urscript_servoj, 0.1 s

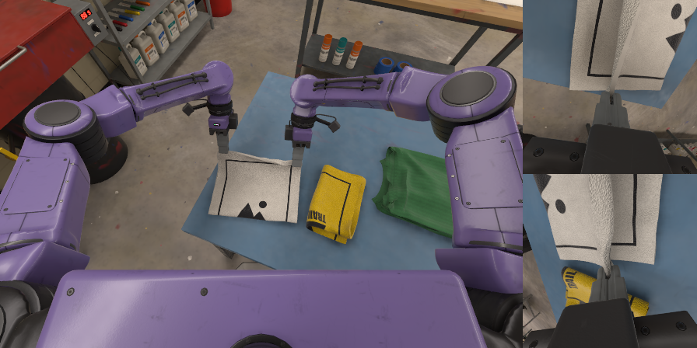R joints 99 16 48 73 -18 -91 -21, 469 -109 920, -48 4 -88, 88 -7 -48, 4. L joints 85 21 76 67 -37 -110 -15, 509 118 935, -39 3 -92, -92 8 39, 3. Torso joints 841. Base. Head 0 63. Camera 112 0 1537, 45 0 -89, 0 -100 0
servoj([1.7211, 0.2831, 0.8426, 1.2736, -0.3098, -1.5806, -0.3718]) # right
rq_move(243) # right
servoj([1.4757, 0.3673, 1.3231, 1.1708, -0.6519, -1.9284, -0.2597]) # left
rq_move(248) # left
set_torso([0.841])
set_base([0.000, 0.000, 0.0000])
set_head([0.0005, 1.0996])

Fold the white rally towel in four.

servoj([1.6733, 0.2676, 0.8500, 1.2251, -0.3591, -1.5458, -0.3964]) # right
rq_move(251) # right
servoj([1.4208, 0.2912, 1.3245, 1.0095, -0.6882, -1.9098, -0.3483]) # left
rq_move(253) # left
set_torso([0.840])
